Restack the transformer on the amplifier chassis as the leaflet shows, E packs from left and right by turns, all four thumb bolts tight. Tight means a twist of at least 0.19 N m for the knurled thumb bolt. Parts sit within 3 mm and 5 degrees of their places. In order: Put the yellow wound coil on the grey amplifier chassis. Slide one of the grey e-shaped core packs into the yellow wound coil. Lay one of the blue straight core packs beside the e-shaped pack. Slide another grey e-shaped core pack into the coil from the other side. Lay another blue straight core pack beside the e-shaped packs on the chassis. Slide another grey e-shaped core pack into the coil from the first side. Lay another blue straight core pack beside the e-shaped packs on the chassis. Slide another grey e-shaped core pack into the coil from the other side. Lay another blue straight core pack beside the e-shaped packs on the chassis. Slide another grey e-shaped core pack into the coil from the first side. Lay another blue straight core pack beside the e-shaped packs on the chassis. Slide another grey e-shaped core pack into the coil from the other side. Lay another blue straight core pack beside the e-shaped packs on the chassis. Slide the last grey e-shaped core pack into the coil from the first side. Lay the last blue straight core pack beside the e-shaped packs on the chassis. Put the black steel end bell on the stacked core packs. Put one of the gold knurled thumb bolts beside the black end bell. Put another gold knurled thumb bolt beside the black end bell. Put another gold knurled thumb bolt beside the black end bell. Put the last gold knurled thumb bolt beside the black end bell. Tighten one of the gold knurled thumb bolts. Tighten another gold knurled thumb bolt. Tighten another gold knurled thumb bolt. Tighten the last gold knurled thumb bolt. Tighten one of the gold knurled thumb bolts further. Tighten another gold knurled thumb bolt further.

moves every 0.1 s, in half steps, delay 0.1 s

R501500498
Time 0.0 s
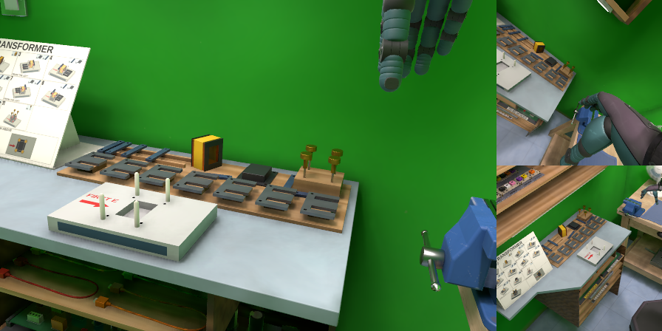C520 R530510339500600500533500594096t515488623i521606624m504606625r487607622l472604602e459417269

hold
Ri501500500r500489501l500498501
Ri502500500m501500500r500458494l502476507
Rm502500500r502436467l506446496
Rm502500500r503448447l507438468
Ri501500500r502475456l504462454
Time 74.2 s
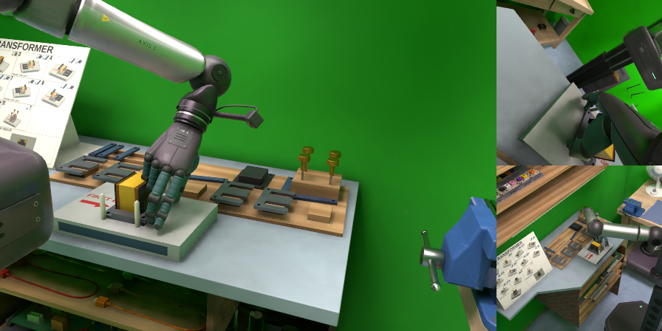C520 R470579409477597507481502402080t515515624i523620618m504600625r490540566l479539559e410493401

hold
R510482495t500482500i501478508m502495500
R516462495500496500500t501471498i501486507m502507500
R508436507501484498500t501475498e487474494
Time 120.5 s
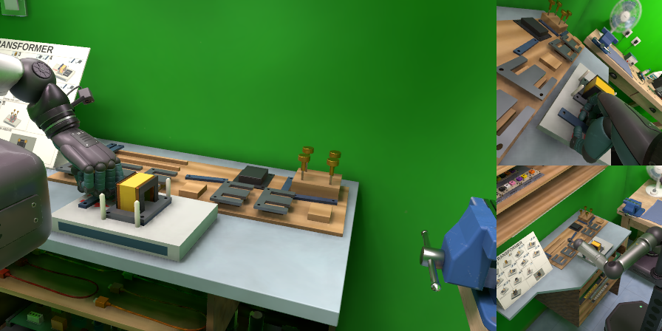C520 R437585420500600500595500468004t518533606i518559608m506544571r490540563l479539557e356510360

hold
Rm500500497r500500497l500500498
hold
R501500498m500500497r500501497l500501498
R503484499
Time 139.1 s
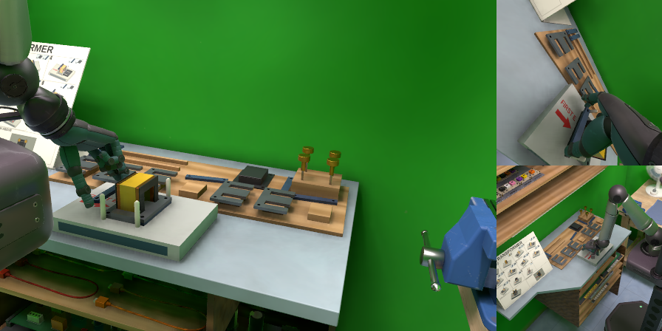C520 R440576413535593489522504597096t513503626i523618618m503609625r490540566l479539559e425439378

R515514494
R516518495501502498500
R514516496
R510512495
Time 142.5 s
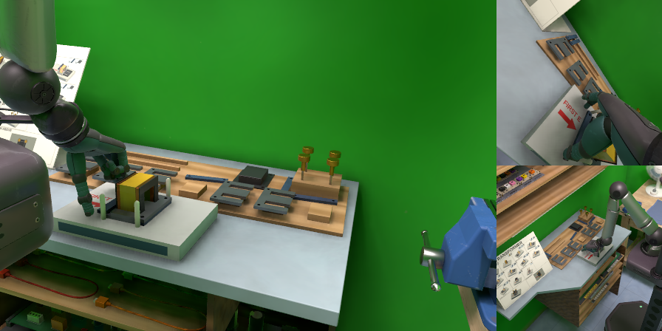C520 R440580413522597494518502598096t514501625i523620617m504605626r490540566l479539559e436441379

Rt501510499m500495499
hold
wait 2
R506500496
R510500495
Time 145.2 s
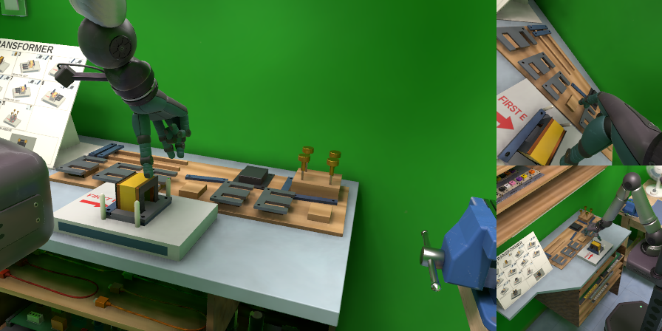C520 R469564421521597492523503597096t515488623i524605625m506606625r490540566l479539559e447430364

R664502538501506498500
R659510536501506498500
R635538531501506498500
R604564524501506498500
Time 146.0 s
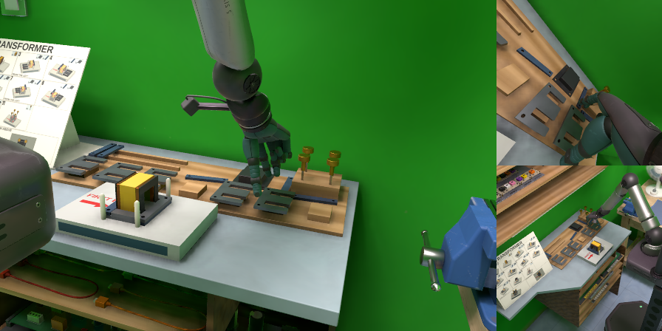C520 R513576432522597490529503596096t515488623i524605625m506606625r490540566l479539559e475448370

hold
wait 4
R498498499
hold
R498498499
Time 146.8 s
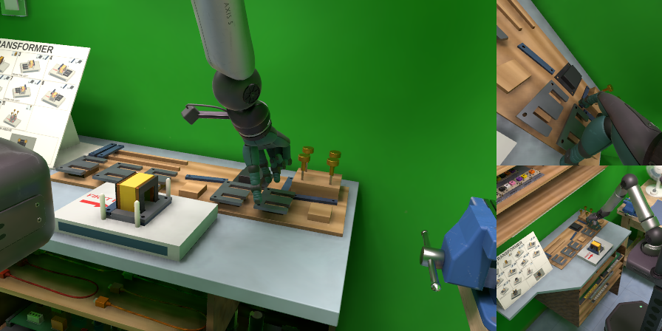C520 R513578432522597491529502596096t515488623i524605625m506606625r490540566l479539559e476449371

hold
hold
Rt500509501i498508496m498507499
hold
hold
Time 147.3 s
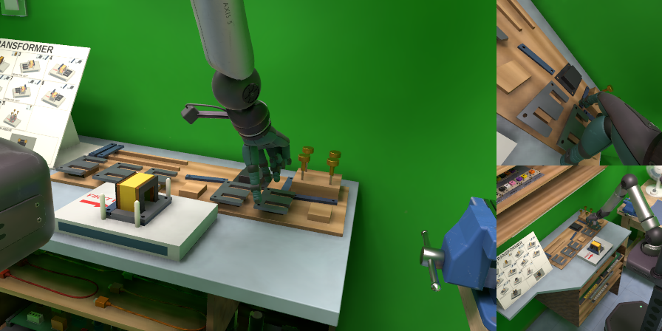C520 R513578432522597491529502596096t516492624i523607624m505610625r490540566l479539559e476449371

Ri500506497
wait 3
Ri500505498
hold
hold
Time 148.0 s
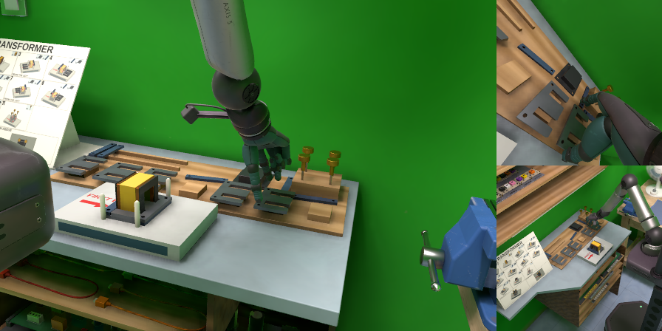C520 R513578432522597491529502596096t515497624i522612622m504613624r490540566l479539559e476449371

R499514497e515512499
R499528497e522522503
R499534496e523528506
R499528496e516524508
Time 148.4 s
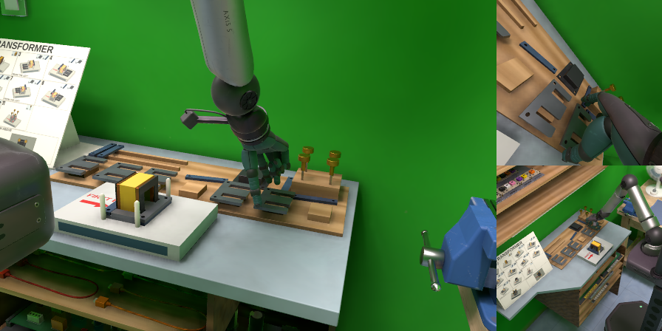C520 R513581432522597491529502596096t515497624i522614621m504613624r490540566l479539559e478451371

R499518497e509516505
Re505508504
R499502497
hold
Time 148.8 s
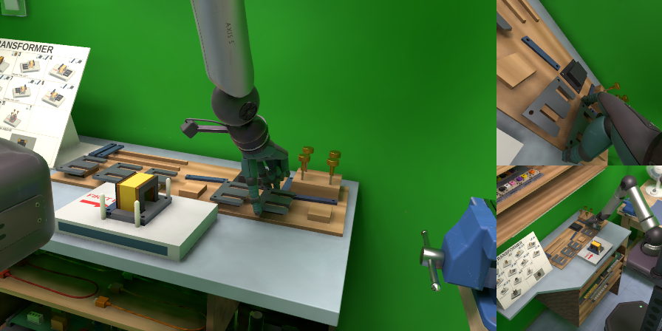C520 R513584431522597491529502596096t515497624i522614621m504613624r490540566l479539559e480454372

hold
Rt500513500i499493503m500491501
Rt500514500i500493503m500486502
Ri500493503m500486502
Rt499517500i501491504m499487502
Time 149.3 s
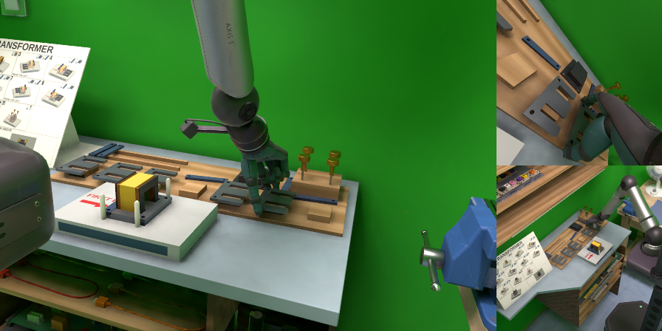C520 R513584431522597491529502596093t516502624i521612622m504609625r490540566l479539559e481454372

Rt498521500i501488504m499487502
Rt497522500
Rt497520500m500487501
Rt498518501i500491503
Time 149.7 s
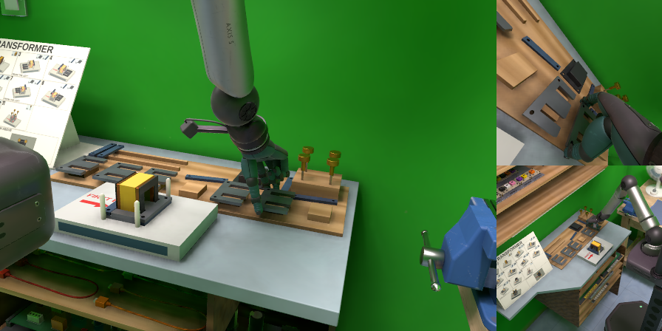C520 R513584431522597491529502596092t513501624i522609623m504607625r490540566l479539559e481454371

Rt499517501i500492503
hold
hold
hold
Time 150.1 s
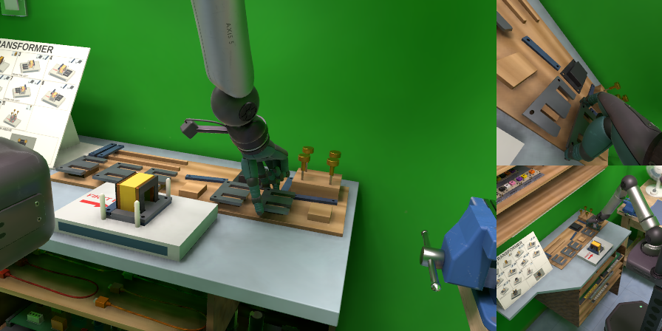C520 R513584431522597491529502596093t512500624i522608623m504606625r490540566l479539559e481454371

R499478497
R499452497
R494410498
R480384497
R436394489
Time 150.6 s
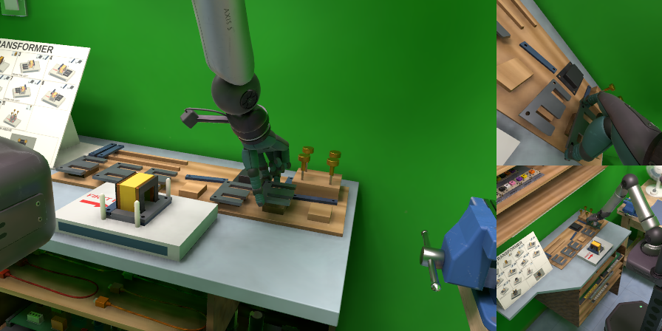C520 R513578431522597491529502596093t512500624i522608623m504606625r490540566l479539559e477449369

R389424479
R353460472500502500500
R339482469
R336494468
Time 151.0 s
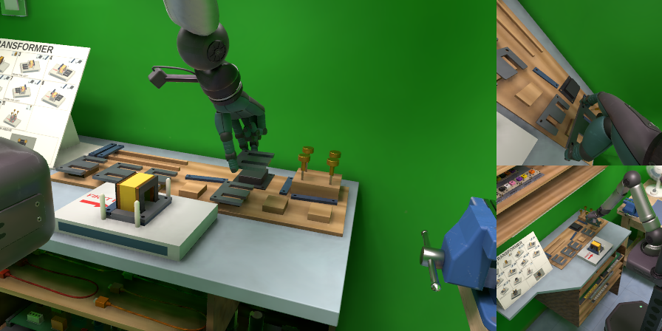C520 R496563429522597491529502596093t512499624i522608623m504606625r490540566l479539559e459435366

R334498467
R334498467
R334498467e371488488
R336500468500502500500e375494481
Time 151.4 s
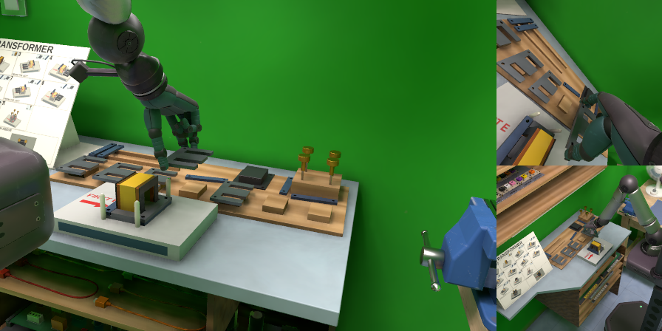C520 R466562423522597491530502595093t512499624i522608623m504606625r490540566l479539559e436430367

R341508470
R368536472
R400566477
R446574486
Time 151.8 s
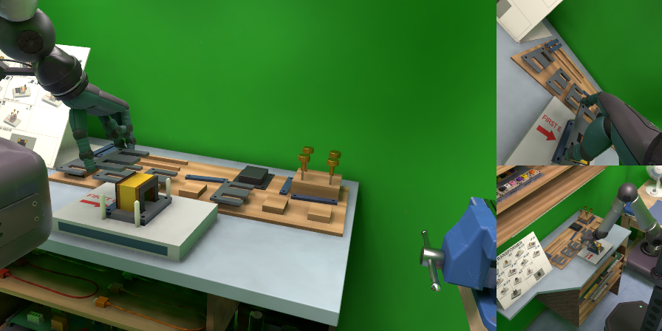C520 R438564418522597492531501595093t512499624i522608623m504606625r490540566l479539559e416430365

R477564494
R494536498
R499516497
hold
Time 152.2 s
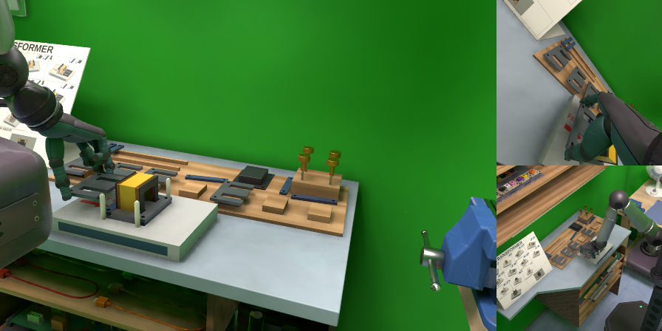C520 R431576417522597491531502595092t512499624i522608623m504606625r490540566l479539559e412439374

R501498496
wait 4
R503498497
R505498497
hold
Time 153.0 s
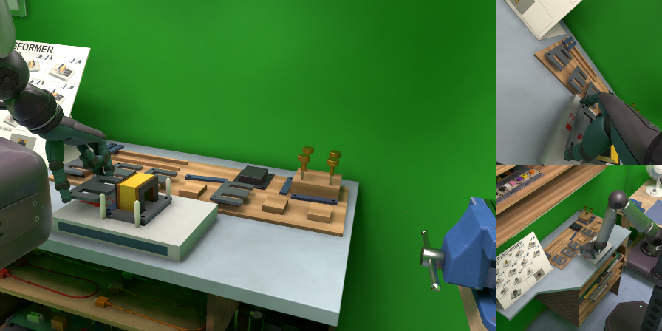C520 R431576417522597491531502595093t512499624i522608623m504606625r490540566l479539559e412439375

hold
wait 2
R503500499501502503500
R506504500503504503500
R511506499503504505500
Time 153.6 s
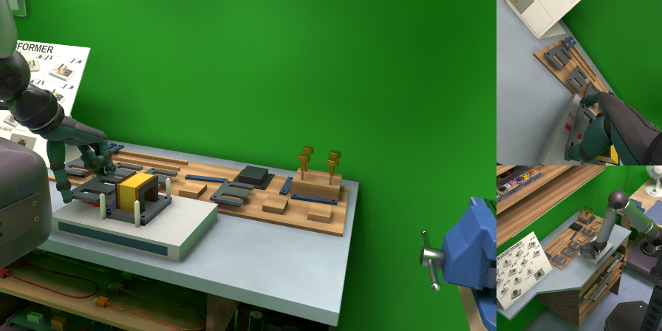C520 R431576417522597491531502595093t512499624i522608623m504606625r490540566l479539559e412439375

R513506498
R514502496501502503500
R515500494
R515500494
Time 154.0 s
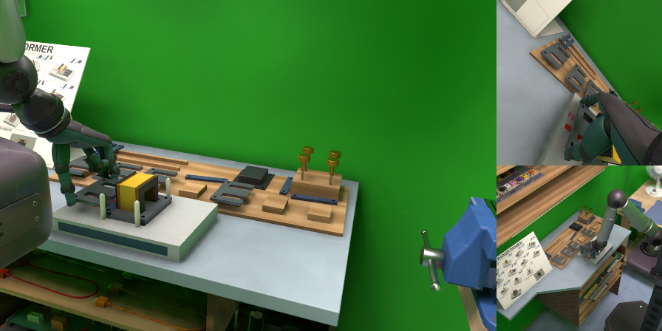C520 R433578417519598492533501594093t512499624i522608623m504606625r490540566l479539559e415440377

R515500494
R513502494
R513502492
R515502492
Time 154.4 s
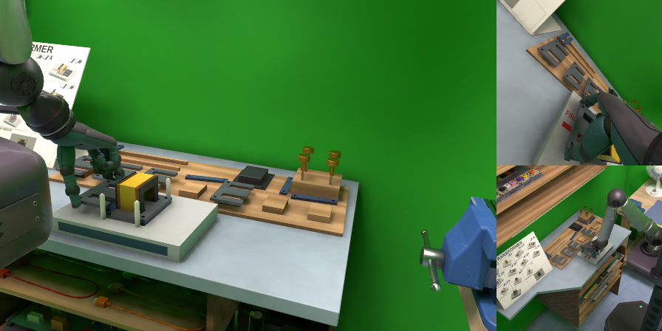C520 R435578416519598492533501594093t512499624i522608623m504606625r490540566l479539559e417440377

R513502494
R513502494
R515500492
R515498492
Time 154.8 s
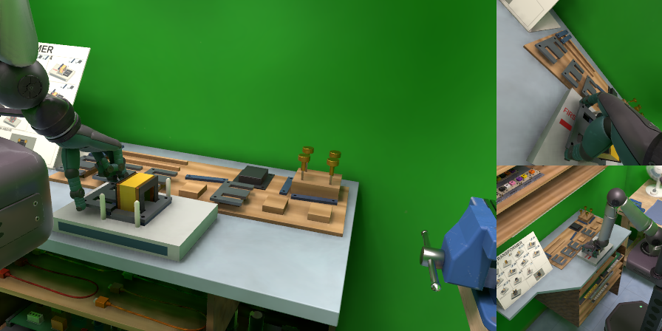C520 R438579416519598492533501594093t512499624i522608623m504606625r490540566l479539559e419441378

R515498492501500498500
R515498494
R515498492499500497500
R515498494
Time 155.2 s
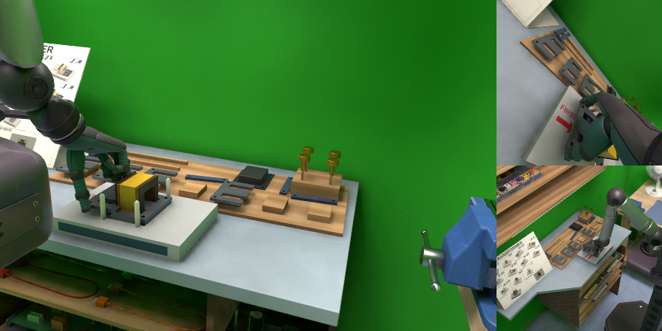C520 R440579415520598492533501594093t512499624i522608623m504606625r490540566l479539559e421441379

R513498494499500497500
hold
hold
hold
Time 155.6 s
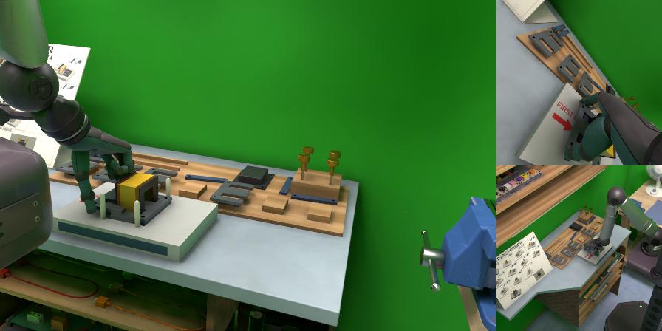C520 R442579414521597491533501594093t512499624i522608623m504606625r490540566l479539559e422441379

Rt501493499i501508496m500506499
Rt505497501i501506498m500509499
Rt507503502i502506497m500511497
Rt504500501i501509496m500506499
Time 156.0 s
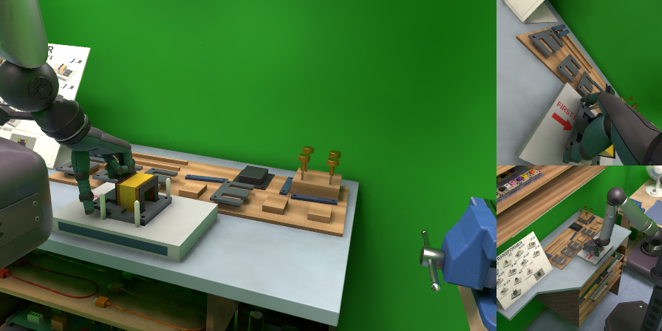C520 R442579414521597491533501594096t514496625i523614621m504612625r490540566l479539559e421441379

Rt499492498i500505497m500499500
Rt495487495m500496501
Rt496490496i500503498m500496501
Rt499498500i500505498
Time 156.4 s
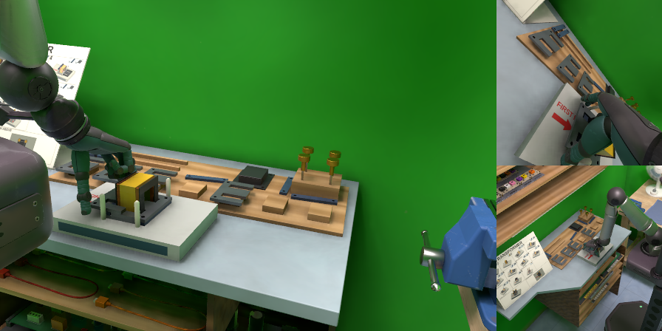C520 R442579414521597491533501594096t514489623i523615620m504613624r490540566l479539559e421441379

Rt502505502
hold
Rt501503501
hold
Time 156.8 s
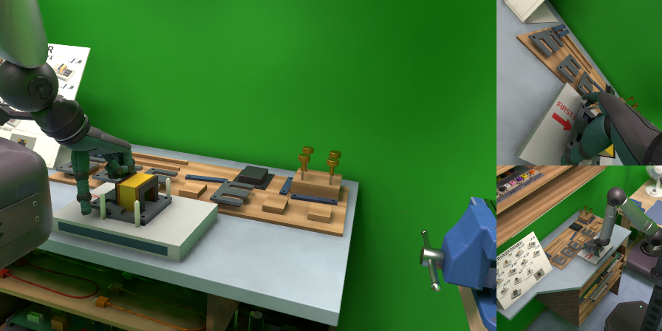C520 R442579414521597491533501594096t515491624i523620617m504612625r490540566l479539559e421441379

hold
R482500504
R463498509500498500500
R461496510498482499500
R473492504497468497500
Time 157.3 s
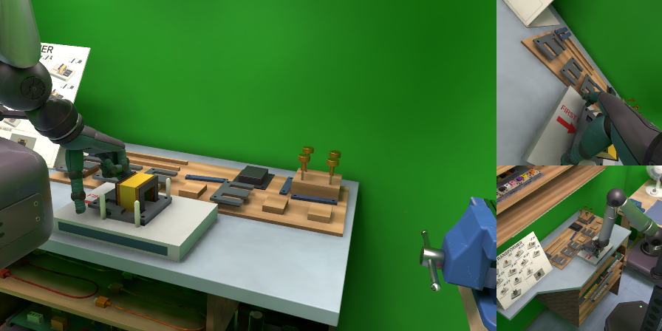C520 R438579415521597491532501595096t515491624i523620617m504612625r490540566l479539559e419441378

R490492499496472499500
R497494497498484499500
hold
hold
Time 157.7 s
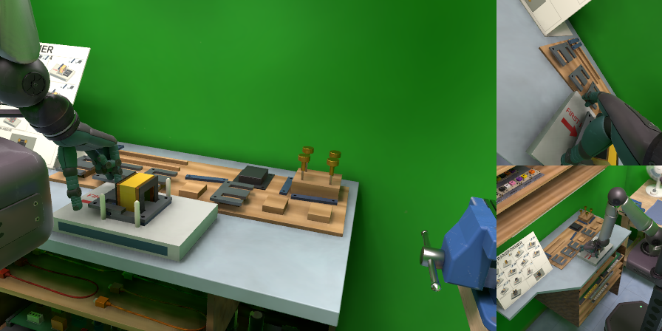C520 R436578416523597493518503598096t515491624i523620617m504612625r490540566l479539559e420440377

R501500498
Rt500509501m500492501
Rt500517501m500486502
Rt500516500m500487501
Rm500490500
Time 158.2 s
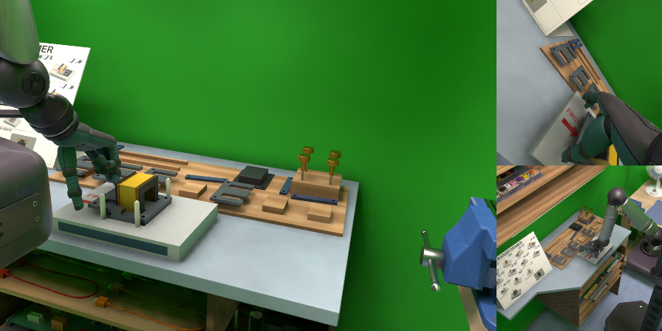C520 R436578416523597493518503598096t515499625i523620617m504605626r490540566l479539559e420440377

Rm500494499
Rt500501500
hold
hold
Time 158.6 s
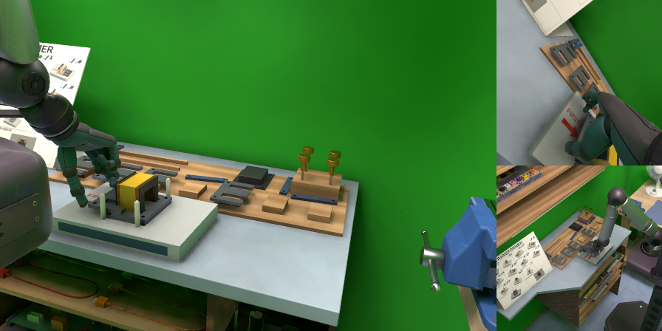C520 R436578416523597493518503598083t515509624i523620617m504594625r490540566l479539559e420440377

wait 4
R506498496
R513498494502500501500
R517498493
R520498492
R522500492
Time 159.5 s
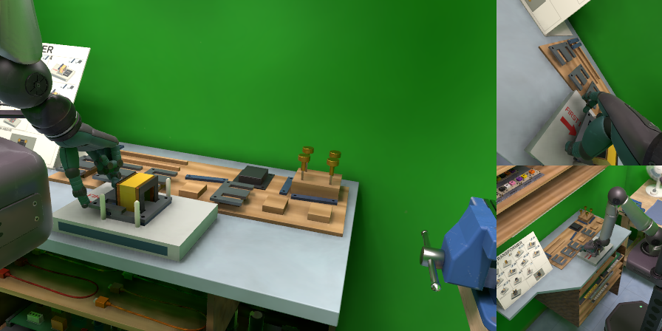C520 R437578416523597493518502598083t515509624i523620617m504594625r490540566l479539559e422440378

R522500491502502501500
R520500490t499501500
R518498491
R515498494
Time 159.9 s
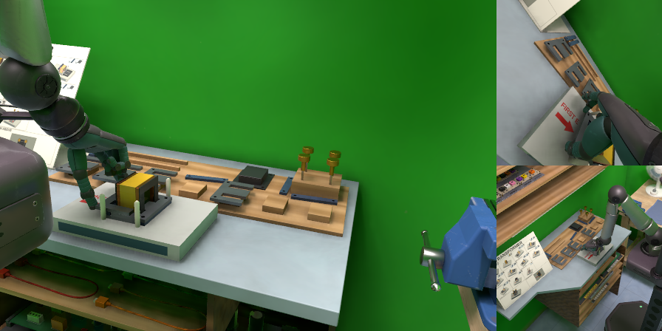C520 R441578414523597494519502598083t515509624i523620617m504594625r490540566l479539559e425440378

R512498496
hold
hold
Rt500499500
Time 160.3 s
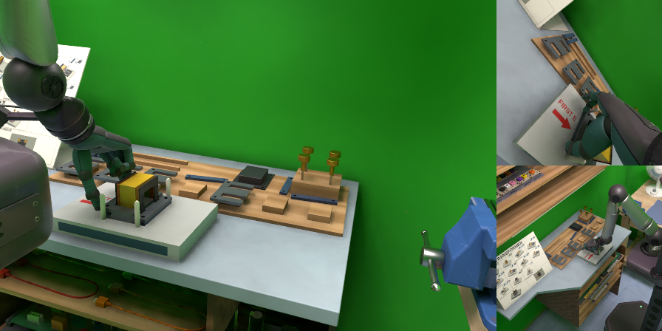C520 R443578414523597494519502598082t515510624i523620617m504594625r490540566l479539559e427440378

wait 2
R491482501t500484500i501480508m502507500
R482466511t500479499i501486507m502513500
R472462545501500503500
R469474587504500508500t500491498i500499501
